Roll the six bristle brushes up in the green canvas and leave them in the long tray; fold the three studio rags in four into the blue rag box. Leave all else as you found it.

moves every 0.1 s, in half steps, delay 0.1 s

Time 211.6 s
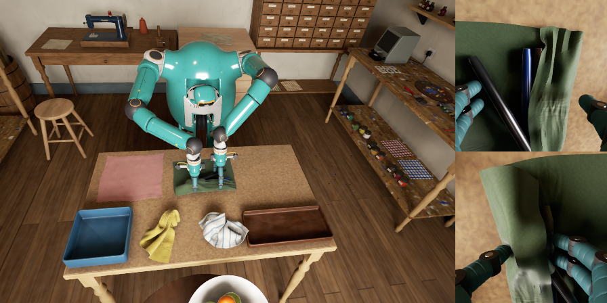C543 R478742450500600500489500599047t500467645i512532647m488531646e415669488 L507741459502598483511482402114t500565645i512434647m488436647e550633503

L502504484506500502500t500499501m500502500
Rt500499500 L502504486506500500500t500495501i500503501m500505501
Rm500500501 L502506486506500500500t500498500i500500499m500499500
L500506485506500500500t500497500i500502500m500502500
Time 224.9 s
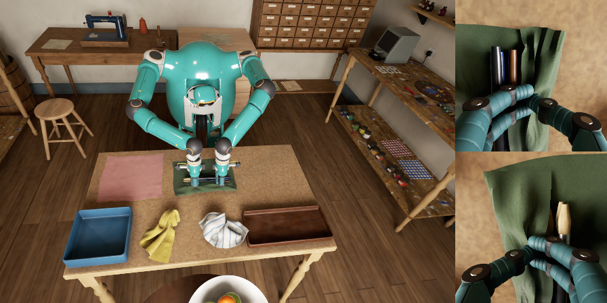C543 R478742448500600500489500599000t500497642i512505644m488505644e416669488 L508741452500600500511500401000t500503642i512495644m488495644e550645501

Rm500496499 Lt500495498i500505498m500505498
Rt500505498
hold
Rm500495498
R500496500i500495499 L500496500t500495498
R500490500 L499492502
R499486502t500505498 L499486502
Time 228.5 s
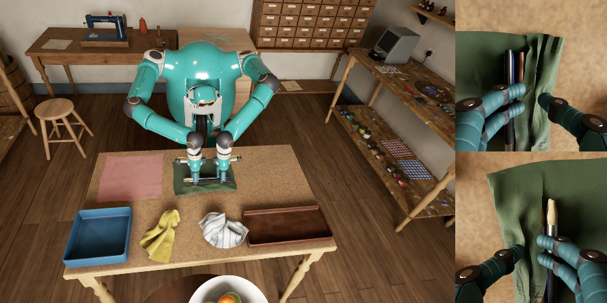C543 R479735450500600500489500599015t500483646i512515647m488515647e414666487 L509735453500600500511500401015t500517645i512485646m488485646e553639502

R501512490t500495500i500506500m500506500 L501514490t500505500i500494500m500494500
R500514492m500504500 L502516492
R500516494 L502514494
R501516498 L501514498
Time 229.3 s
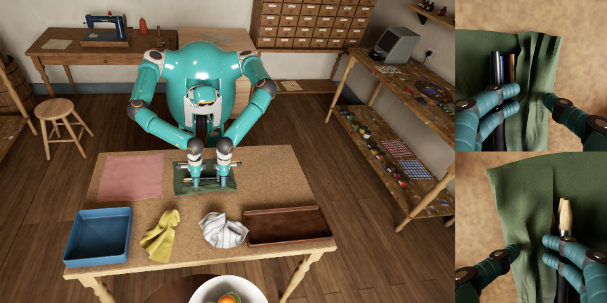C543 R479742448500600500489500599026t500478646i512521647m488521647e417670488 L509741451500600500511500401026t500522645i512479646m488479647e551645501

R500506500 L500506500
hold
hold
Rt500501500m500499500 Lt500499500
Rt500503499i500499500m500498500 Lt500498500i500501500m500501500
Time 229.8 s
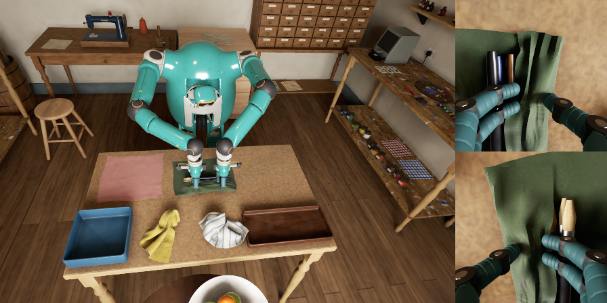C543 R479742448500600500489500599025t500478646i512520646m488520646e417670488 L509742451500600500511500401026t500522645i512479646m488479646e551645501

R501502498t500506498i500496499m500496499 L501502498t500494498i500504499m500504499
R501502496t500510497i500493498m500493498 L501502496t500489496i500508498m500508498
R500502494t500512496i500491498m500491497 L501502496t500488495i500510497m500509497
L501502496t500490497m500508498
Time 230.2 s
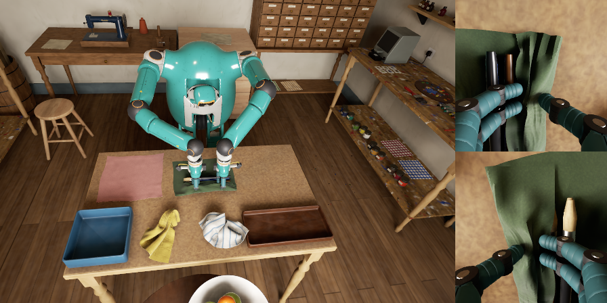C543 R479742448500600500489500599014t500485644i512516645m488516645e417670488 L510742451500600500511500401015t500515643i512483645m488483645e551646501

R501502496t500507498i500494499m500493499 L501502496i500506498m500507498
R501500496t500505499i500496499m500495499 L499502496t500496499i500504499
R501500496i500496500 L499500496t500497500i500504500m500504500
R501500496i500497500m500497500 L501500496t500497500m500503500
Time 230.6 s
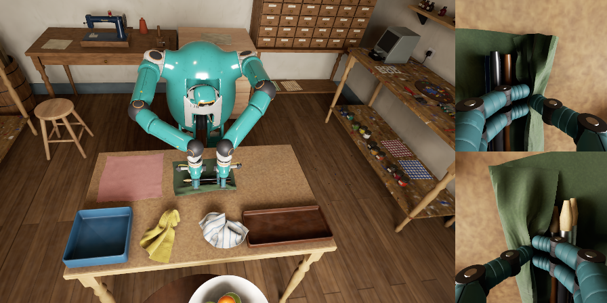C543 R479743447500600500489500599000t500494641i512509644m488508643e418670488 L510742450500600500511500401000t500506641i512491643m488491643e550646501

R501500496t500502500 L501500496i500503500m500503500
R501500496i500498500m500498500 L501500496t500497500i500503500m500503500
R501500496t500502500i500498500m500497500 L501502496t500497499i500504499m500504499
R501500496t500503500i500497500 L501502496t500496499
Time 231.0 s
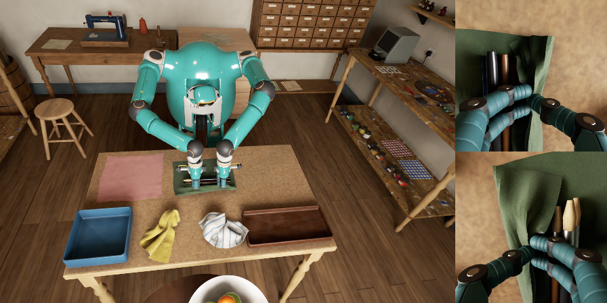C543 R479743446500600500489500599000t500495641i512507644m488507644e418670488 L510742449500600500511500401000t500505641i512493644m488492644e550647501

R501500496i500497499m500496499 Li500504499m500505499
R499500496t500504499i500496499m500495499 L499502496t500496499
R499500496t500505498
R499502496i500496499m500494498 L501502496t500495498i500505498m500505498
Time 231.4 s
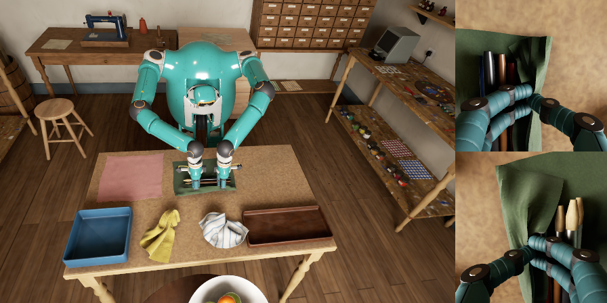C543 R479743445500600500489500599000t500497642i512505644m488506645e419670488 L510742448500600500511500401000t500505642i512493644m488493644e549647501

R501502496t500505498i500496499
L501502498t500494498
Rm500494498
Rt500505498i500496498
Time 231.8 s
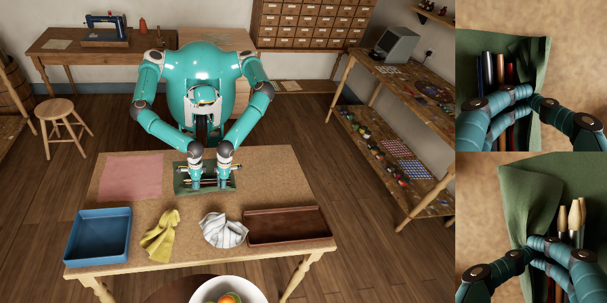C543 R479743445500600500489500599000t500497642i512504644m488505645e420670488 L510742448500600500511500401000t500505642i512493644m488493645e549648501

Lm500506498
hold
Rm500493497 Li500506498
Rt500505498
hold
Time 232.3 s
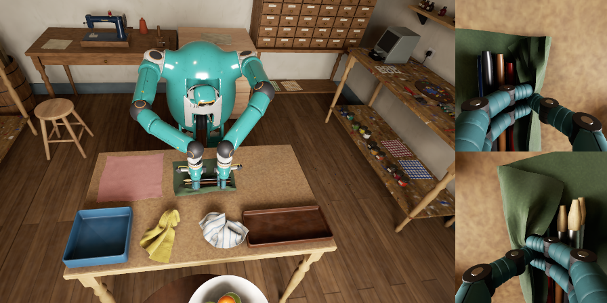C543 R479743445500600500489500599000t500498642i512503644m488505645e420670488 L510742448500600500511500401000t500505642i512493645m488493645e549648501

Lt500494497
Ri500496499
Rt500506497
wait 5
R500498500 L500498500
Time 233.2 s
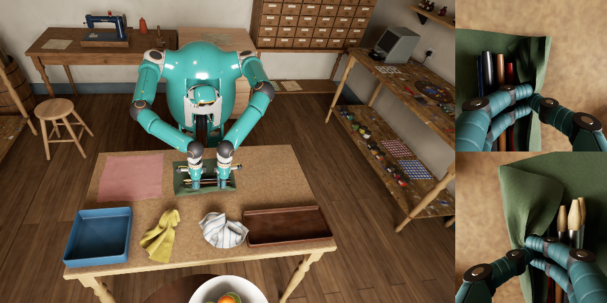C543 R479742445500600500489500599000t500498642i512502644m488505645e420670488 L510742448500600500511500401000t500505642i512493645m488493645e549648501

R500496500 L500496500
R499492502 L499492502
R501488504 L497488503
R501488504 L497486503
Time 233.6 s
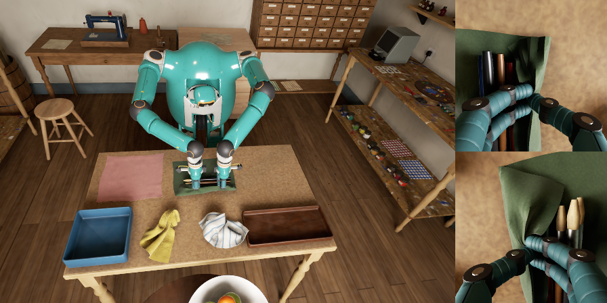C543 R479741445500600500489500599000t500498642i512502644m488505645e419669488 L510741448500600500511500401000t500505642i512493645m488493645e550646501

R501490504 L499488504
R501490504 L499490504
R501490504 L499490504
R501492502 L499492502
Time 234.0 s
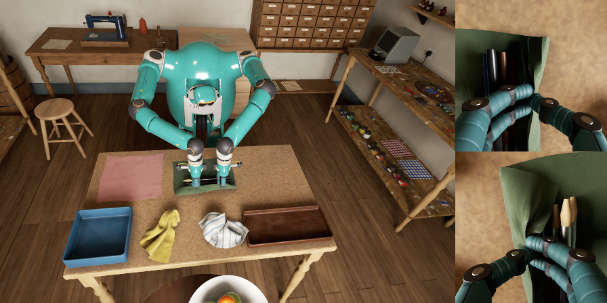C543 R480739446500600500489500599000t500498642i512502644m488505645e418668488 L509738449500600500511500401000t500505642i512493645m488493645e550644501

R499494502 L499494502
hold
R500500500
hold
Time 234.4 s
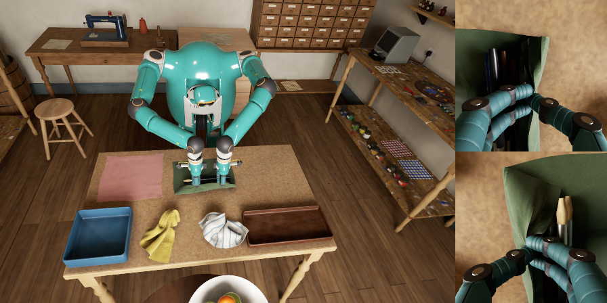C543 R479738446500600500489500599000t500498642i512502644m488505645e418668488 L509737450500600500511500401000t500505642i512493645m488493645e551643501

hold
R500500500 L500500500
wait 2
R499498504 L499498502
R500494506 L498494506
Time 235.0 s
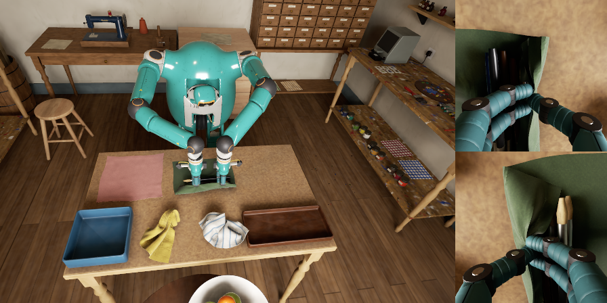C543 R480737446500600500489500599000t500498642i512502644m488505645e418668488 L509737450500600500511500401000t500505642i512493645m488493645e551643501

R500490508 L498490508
R499488510 L497490510
R499490510 L497490510
R499490510 L497488512
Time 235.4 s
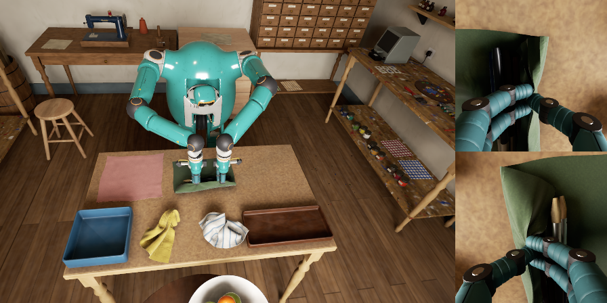C543 R479736448500600500489500599000t500498642i512502644m488505645e417667487 L509735451500600500511500401000t500505642i512493645m488493645e551641502

R499490512 L499488512
R499490512 L499490512
R499492512 L499494512
R499494512 L499494512
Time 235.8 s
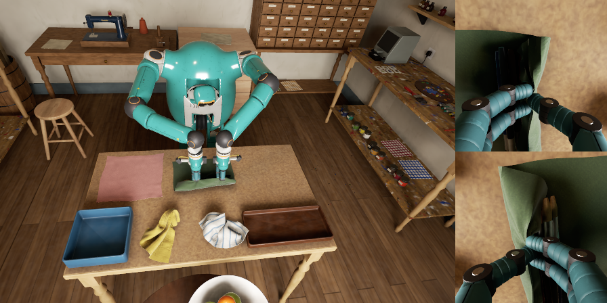C543 R479733451500600500489500599000t500498642i512502644m488505645e414666487 L508733454500600500512500401000t500505642i512493645m488493645e553638502

R498496514e492490500 L499494512
R498496514 L498494514
R499494516 L498494516
R499496516 L498496516
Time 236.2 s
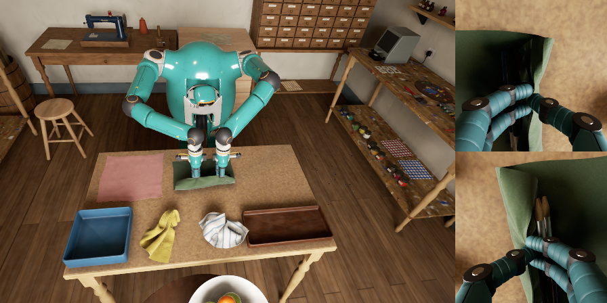C543 R479732453500600499489501599000t500498642i512502644m488505645e412664487 L508731457500600500511500401000t500505642i512493645m488493645e554636503

R498496516 L498496514
R498496514 L496496513
R498498514 L496496513
R499498512 L499496512
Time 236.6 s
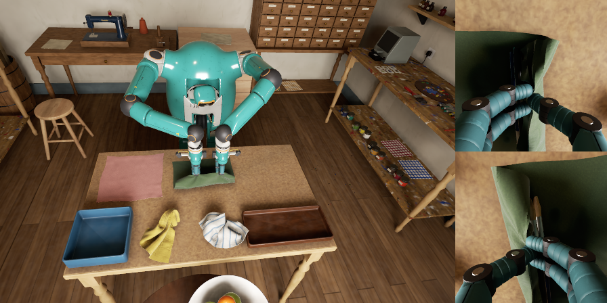C543 R479731457500600500489500599000t500498642i512502644m488505645e411664488 L507730460500600500511500401000t500505642i512493645m488493645e555634504

R499498510 L499498510
R500498506 L498498508
hold
hold
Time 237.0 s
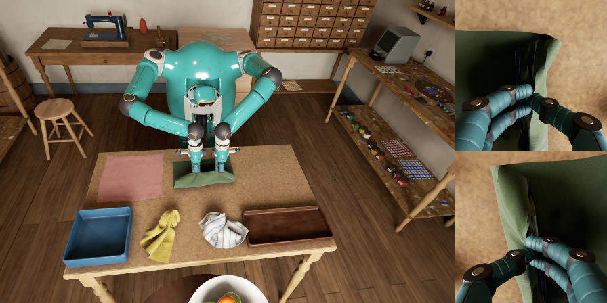C543 R479731459500600500489500599000t500498642i512502644m488505645e410664488 L507730462500600500512500401000t500505642i512493645m488493645e555632504

R500500500
hold
hold
R499500504 L501502504
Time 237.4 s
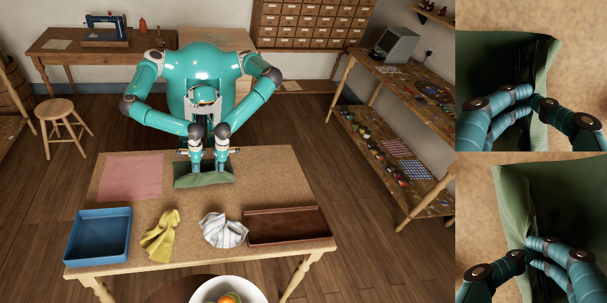C543 R479731459500600500489500599000t500498642i512502644m488505645e410664488 L507730462500600500512500401000t500505642i512493645m488493645e555633504

R498502506 L500504508
R498504508 L499504510
R499506510 L499504512
R499506512 L498504514
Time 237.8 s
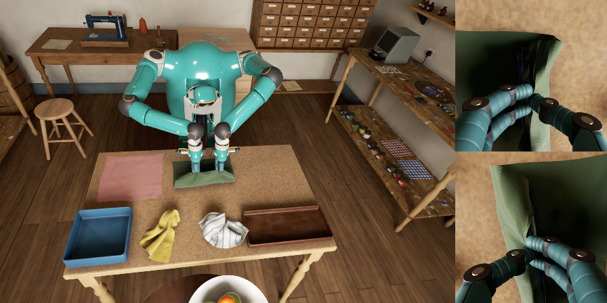C543 R478731460500600500489500599000t500498642i512502644m488504645e409664488 L507731464500600500512500401000t500505642i512494645m488493645e556632504

R499506512 L498506514
R499506512 L498506514
R499506512 L498508514
R499506512 L498508514
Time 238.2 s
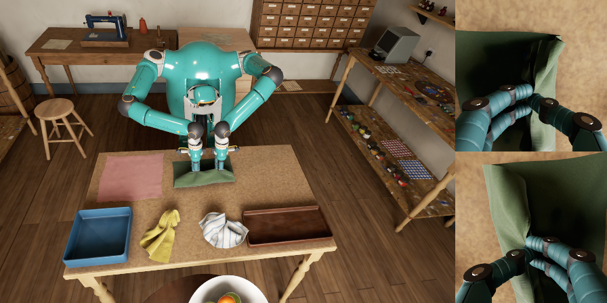C543 R478732463500600500489500599000t500498642i512502644m488504645e408665488 L507732467500600500512500401000t500505642i512494645m488493645e556631505

R497508512 L498508514
R497510510 L499510512
R499512510 L499510512
R500512508 L497512510
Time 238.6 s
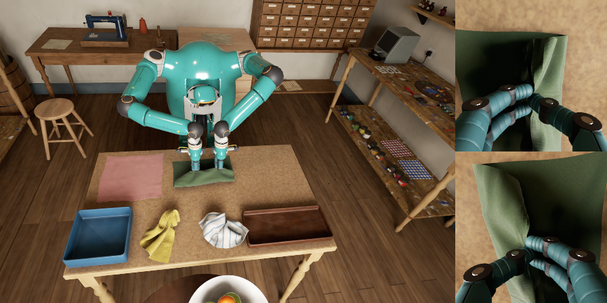C543 R478734465500600500489500599000t500498642i512502644m488504645e407666488 L507734469500600500512500401000t500505642i512494645m488493645e556632505

R500512506 L498512508e492500498
R499512504 L498512506
R499512502 L499512502
R500512500 L499512502
